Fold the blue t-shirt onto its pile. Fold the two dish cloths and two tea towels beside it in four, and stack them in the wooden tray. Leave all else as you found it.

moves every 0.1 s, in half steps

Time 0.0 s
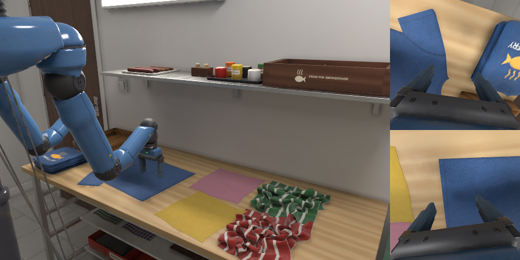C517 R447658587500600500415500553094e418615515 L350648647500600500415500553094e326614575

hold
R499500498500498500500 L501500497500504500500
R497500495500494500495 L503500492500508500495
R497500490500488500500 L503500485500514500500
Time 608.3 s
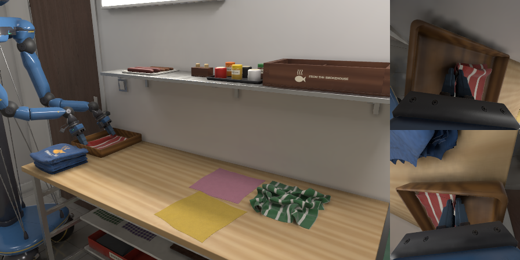C517 R321670725543588482425546548009e229602695 L354670775552586498574454450010e245606781

R496498503500500500515 L496498503500500500514
R494496503 L494494503
R490490503 L488490504
R485484506 L484484504
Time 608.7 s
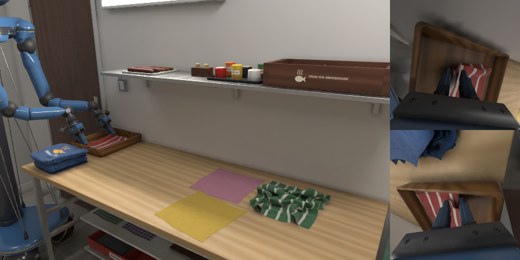C517 R320669726543588482425546548024e228602695 L353669775552586498574454450024e243606781

R483478509 L482478503
R483472509 L478474503
R479462509 L476464504
R477450510 L474450502
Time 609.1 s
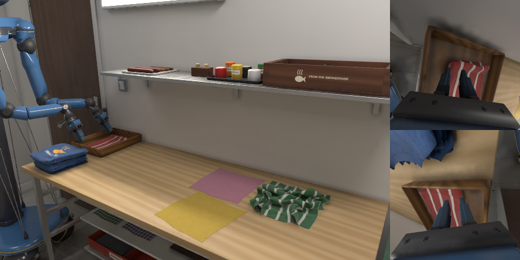C517 R316663728543588482425546548024e224603694 L348663776552586498574454450024e238607782

R477440510 L472442502
R475436510 L470440502
R477442510 L476442502
R485454506 L482454501
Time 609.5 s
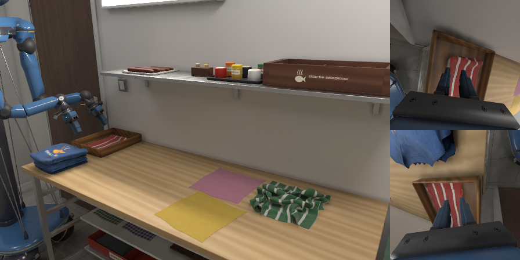C517 R311649730543588482425546548024e221604694 L342650776552586498574454450024e232608782

R492470503 L490472500
L496490499
L500498500
R500500500
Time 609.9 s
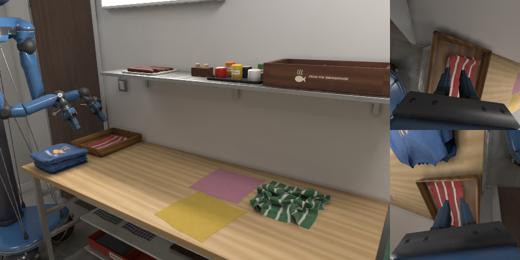C517 R310646731543588482425546548024e221604694 L340646776552586498574454450024e231608782

hold
hold
hold
R500500502 L498500502
hold
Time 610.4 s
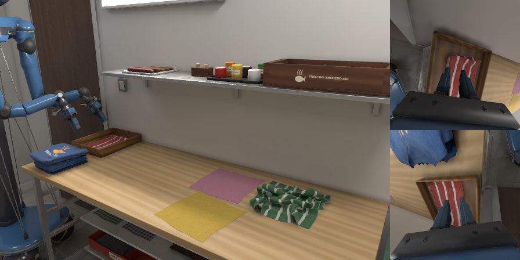C517 R309646731543588482425546548024e221604694 L340646777552586498574454450024e231608782

hold
hold
R499492490 L498496498498500500500
R497482478502496500500 L493494497498498502503
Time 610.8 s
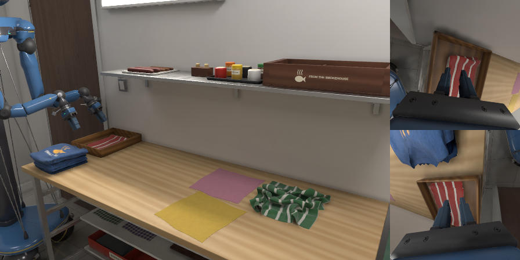C517 R310645730543588482425546548024e221605694 L340646777551586497574454450024e231608782

R493472467504494497500 L490492498499496504500
R489466457504492497503 L487490496497496505500
R488458445502490500500 L483488494495496505500
R486452435502490500505 L481486495495494507500
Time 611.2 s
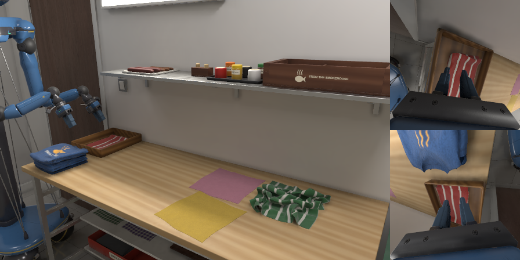C517 R307636719545588488422546544029e216606688 L337644776548588496577456455027e230608782

R486456431500490498500 L481486495495492509500
R484462432498490500500 L481486495495494509504
R484472432497490505500 L481486495497494507500
R485482427495490507503 L481486495497492507500
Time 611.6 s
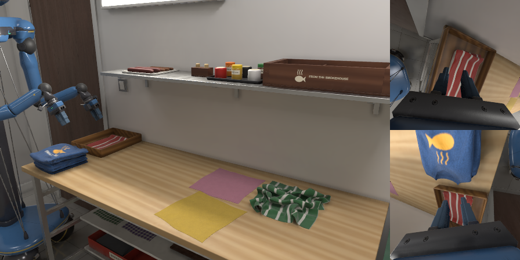C517 R304629706545589490419545538029e210608682 L333641775544590496582459460031e230608782

R483490428495490507500 L481486495495494509500
R483496428495492509500 L481486495495494509503
R483500426496494511500 L481486495497494509500
R482498424496494511503 L481486495497494509500
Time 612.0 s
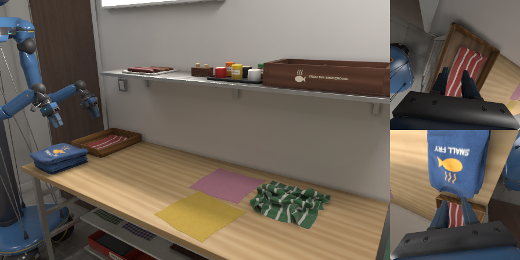C517 R300628689540591491414540531032e206608679 L329638773538592495586463465034e230608782

R482500424496494511500 L481486495497494509500
R482500424495494509500 L481484495497494509503
R480500422498494510500 L481486495497492509500
R480502422500496510503 L481486495497492509500
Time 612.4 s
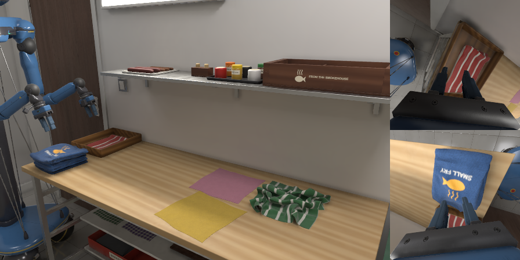C517 R295628670532594491409533525038e205608678 L324634772532595495590468471037e231608782

R482504420500496510500 L481486495497494509500
R482504420500496510500 L481486495497494509503
R481504430499496508500 L483488494497496509500
R485504444501498506500 L487490496497496507500
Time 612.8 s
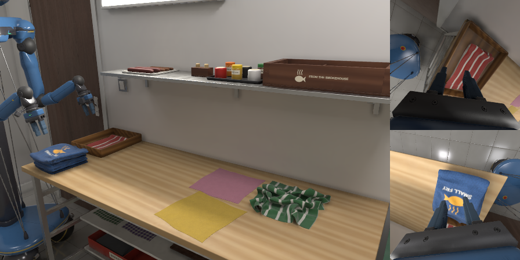C517 R292629655526596492406527522038e207608676 L320632771526596494593473475040e232608782

R489504457501498506500 L490492498499496504500
R494502471501498504503 L493494497
R496502484 L496498499500500502500
hold
